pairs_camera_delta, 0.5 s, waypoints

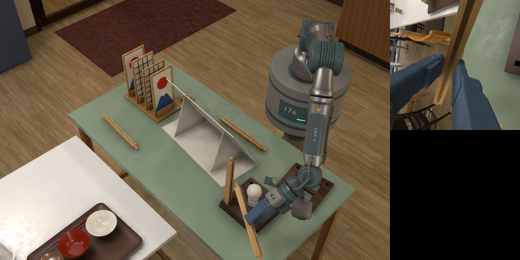R 190 304 1546, -71 64 30, 55 23 80, 19. Base. Camera 1467, -1 -70 -71

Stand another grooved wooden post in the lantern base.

position x=+24 y=-33 z=+14 rotation rx=+19.6 ry=-27.0 rz=-7.9 grip=-9 | base forward=+0 left=+0 turn_left=+0.0
